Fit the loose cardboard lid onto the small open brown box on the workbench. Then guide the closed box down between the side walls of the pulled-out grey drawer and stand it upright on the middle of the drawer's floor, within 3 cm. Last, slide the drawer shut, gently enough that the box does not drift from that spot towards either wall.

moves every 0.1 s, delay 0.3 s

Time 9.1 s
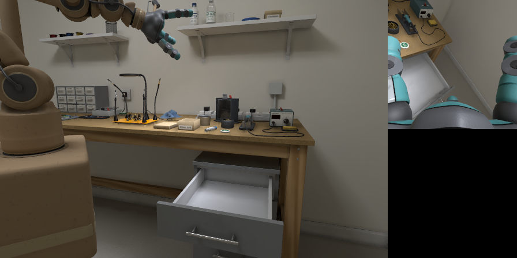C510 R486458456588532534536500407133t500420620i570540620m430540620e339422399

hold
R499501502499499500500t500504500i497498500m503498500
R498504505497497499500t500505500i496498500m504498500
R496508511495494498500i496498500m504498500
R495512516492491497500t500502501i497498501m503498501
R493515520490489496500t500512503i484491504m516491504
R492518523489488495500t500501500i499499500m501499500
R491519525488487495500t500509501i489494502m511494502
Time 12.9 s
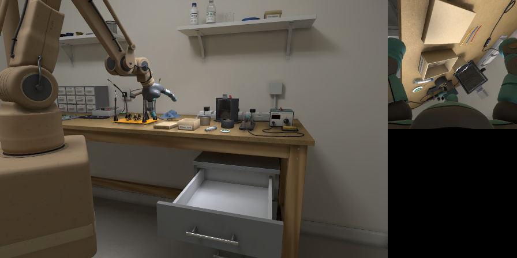C510 R457521538530579553534439571128t500426620i564537620m436537620e398414440

hold
hold
hold
hold
R501502502498500501500
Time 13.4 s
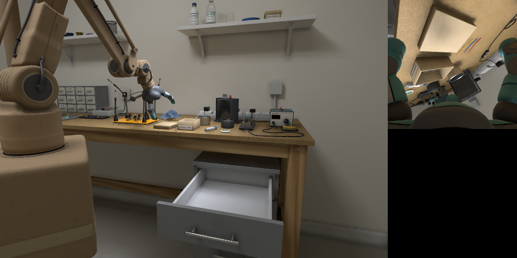C510 R455524542529582550527443578128t500426620i564537620m436537620e400416446

R502504504496500503500
R504509507492500505500
R506512509489500507500
R507515512486500508500
R508517513485500509500
R508517513484500509500
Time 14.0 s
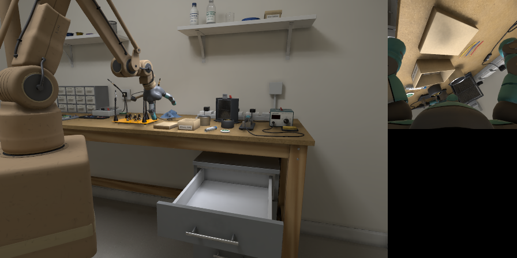C510 R456526544525586545529449581128t500426620i564537620m436537620e402417449

R508517513484500509500
R506519512485499509500
R505521511486499508500
R504522507489500506500
R503523504493500504500
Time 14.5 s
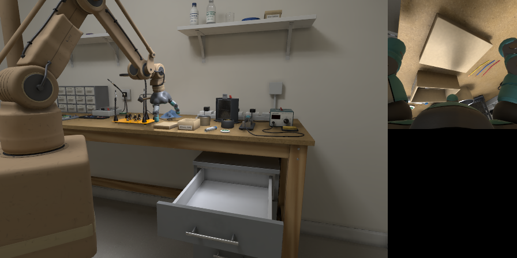C510 R460535550511598519535478591128t500425620i564537620m436537620e410427463

R501519501495500503500
R500514500
R500507500
hold
hold
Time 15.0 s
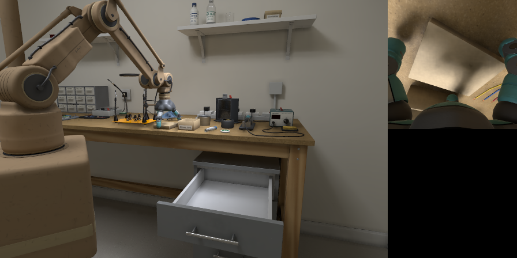C510 R462546554501600502535498594128t500425620i564537620m436537620e417439475

hold
Rt500503500i497498500m503498500
Rt500506500i494497500m506497500
Rt500509500i491495500m509495500
Rt500511500i490494500m510494500
Rt500511500i490494500m510494500
Rt500500499i499499500m501499500
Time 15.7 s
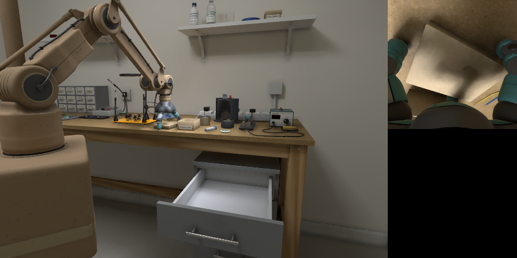C510 R462549554500600500535499594119t500429620i560535620m440535620e417440476

Rt500500501i496498501m504498501
Rt500503501i492495501m508495501
Rt500506501i490494501m510494501
hold
hold
hold
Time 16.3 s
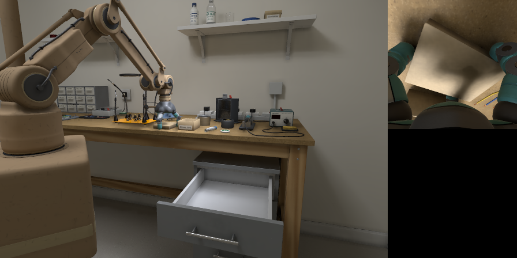C510 R462549554500600500535499594105t500437621i555532620m445532620e417440476

R500492500
R500483500
R500470499
R504462498500499499500
R518466493501499497500
R533476487502499495500i490495500m510495500
R542488484502498495500
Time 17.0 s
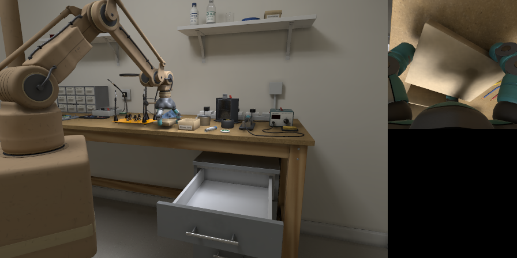C510 R462542554500600500535500594104t500438620i554531620m446531620e416437473

R544495483502498495500
R541502485501498495500
R535505486501499496500
R525506490501499497500
R517505493
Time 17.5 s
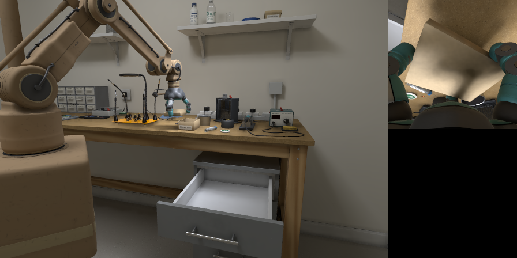C510 R479531548507600503532495594104t500438620i554531620m446531620e419433467

R508503497
R502501499500500499500
hold
hold
R500499500
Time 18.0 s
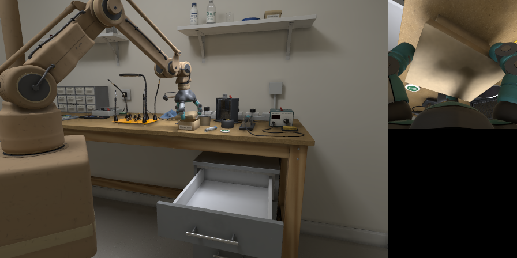C510 R491534543511599505530492595104t500438620i554531620m446531620e424436466

hold
hold
R500498500
hold
hold
hold
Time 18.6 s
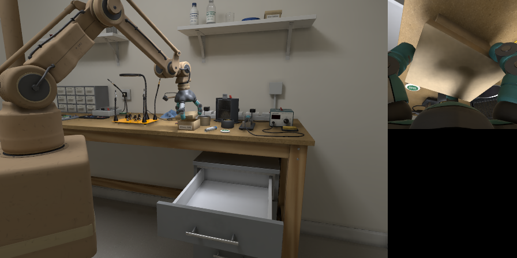C510 R491534543512599505530492595104t500438620i554531620m446531620e423435466

R500501500
R500503501
R500505502499500501500
R500505501
R500505500
R501504499
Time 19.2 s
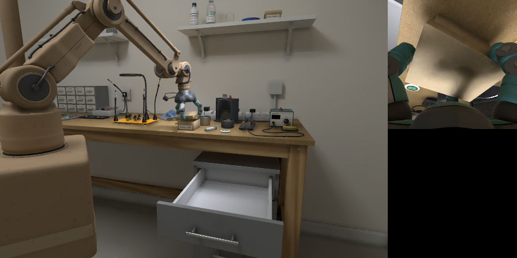C510 R491534543512599505530492595104t500438620i554531620m446531620e424436466

R502503499
R503502498
R503500499i490496500m510496500
R503499500i490496500m510496500
R502500502i490496501m510496501
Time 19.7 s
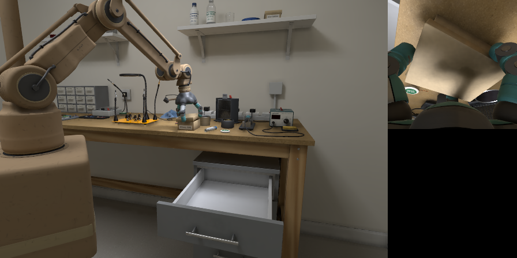C510 R492537544511599504530493595104t500438620i554531620m446531620e425437467

R501500503i490496501m510496501
R501500504i490496501m510496501
R501501502499500502500i490496500m510496500
R502502501499500503500i490496500m510496500
R502502500499500504500i490496500m510496500
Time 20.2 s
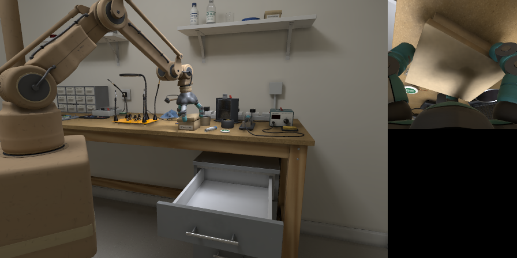C510 R493537544511599504530493595104t500438620i554531620m446531620e425438468

R501502500499500504500i490496500m510496500
R501502500498500504500i490496500m510496500
R501503501498500504500i490496500m510496500
R501503500499500504500i490496500m510496500
R501503500499501503500i490496500m510496500
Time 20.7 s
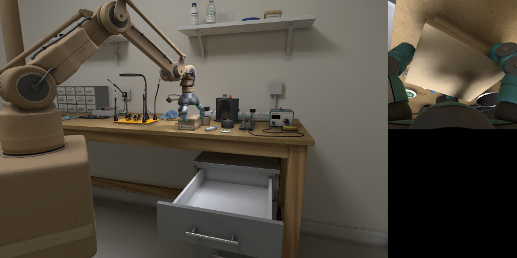C510 R494538545505600502531497595104t500438620i554531620m446531620e428441469

R500504500i490496500m510496500
R499504500i490496501m510496501
R499504499i490496501m510496501
R500504499i490496501m510496501
R500504500i490496500m510496500
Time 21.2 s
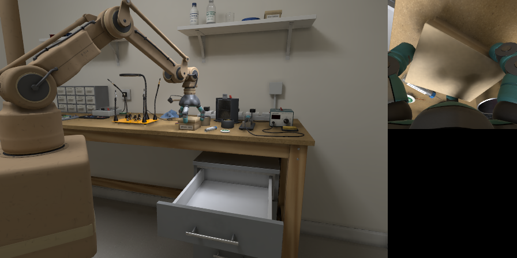C510 R494540545500600499531501595104t500438620i554531620m446531620e430444471

R500503500i490496500m510496500
Ri490496500m510496500
Ri490496501m510496501
Ri489496501m511496501
Ri489496501m511496501
R500500500i489496501m511496501
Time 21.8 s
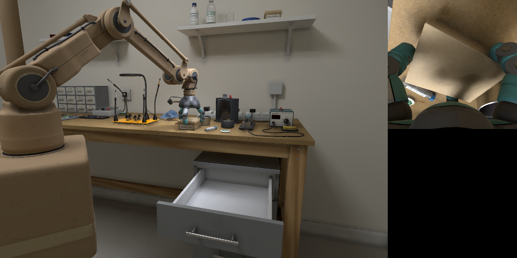C510 R494541545500600500532500595104t500438620i554531620m446531620e430445471

Ri489496501m511496501
Ri489496500m511496500
Ri489496500m511496500
R500500500500500500500i489496500m511496500
Ri489497501m511497501
Ri489497501m511497501
Ri489497501m511497501
Ri489497500m511497500
Ri489497500m511497500
Rt500503500i489497500m511497500
Ri489497501m511497501
Ri491497501m509497501
Rt500501500i497499500m503499500
Rt500499500i500500499m500500499
Ri501500500m499500500
Rt500499500
Rt500499501i501500501m499500501
Rt500497500i502501500m498501500
Rt500494500i505503500m495503500
hold
Rt500496499
Rt500498499
hold
Rt500499500
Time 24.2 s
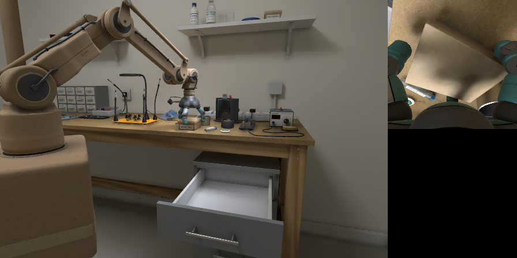C510 R494542545500600500532500595118t500431620i560535620m439535620e430445471

R500501500502500499500t500499500
R500502500505500499500
R499502499509500498500
R499502498512500496500
R499501498513499495500
R499501499512499495500
R499501500510500497500
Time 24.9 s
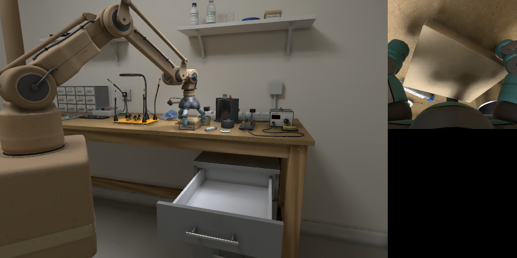C510 R494542545502600507532493595120t500430620i561535620m439535620e430443469

R499500500506500498500
R500500499503500499500
hold
hold
hold
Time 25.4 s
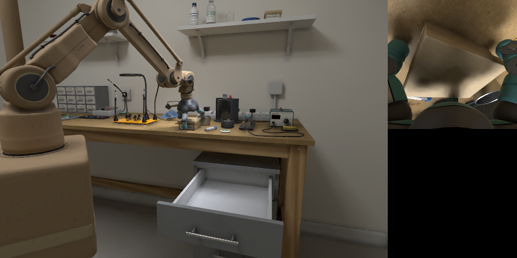C510 R493543545508596525530473592120t500430620i561535620m439535620e428438465

hold
Rt500501500i499499500m501499500
Rt500504500i496498500m504498500
Rt500508500i493496500m507496500
Rt500510500i491495500m509495500
Rt500501500i499499500m501499500
Rt500502500i496497501m504497501
Rt500504501i491495501m509495501
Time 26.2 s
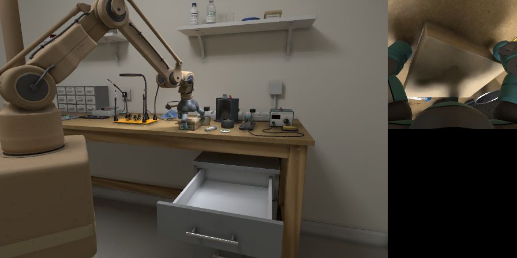C510 R494543545509596526530472591113t500433620i558534620m442534620e428437465

Rt500508501i488493501m512493501
Rt500507500
hold
Ri489494500m511494500
hold
hold
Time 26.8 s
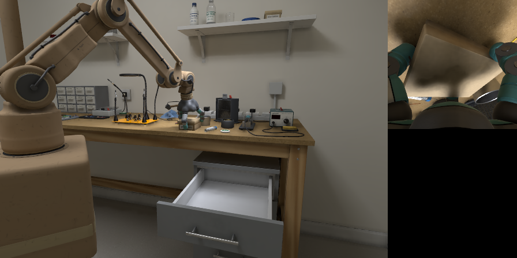C510 R493543545509596526530472591104t500439620i554531620m445531620e428437465

Ri489494500
hold
R500500500501500500500
R500501500503500499500
R500502500503500499500
R500502500503500499500
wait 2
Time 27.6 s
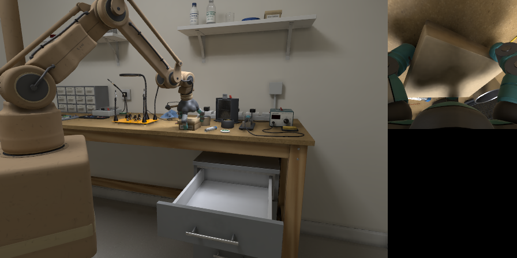C510 R493543545509595528529470591103t500440620i554531620m446531620e428437464

hold
R499495500
R499486497
R500476490500500501500
R501471480i488495500m512495500
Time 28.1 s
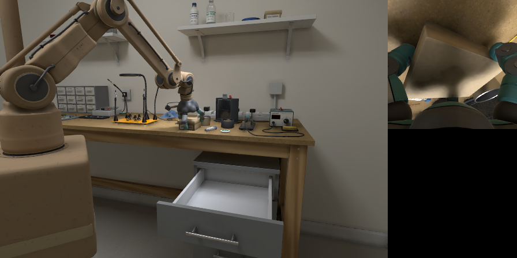C510 R493543545510595530529469590103t500440620i554531620m446531620e428437464

R502480465499500501500i488495500m512495500
R503492453i488495500m512495500
R505498447i488495500m512495500
R505500446i488495500m512495500
R505501446i488495500m512495500
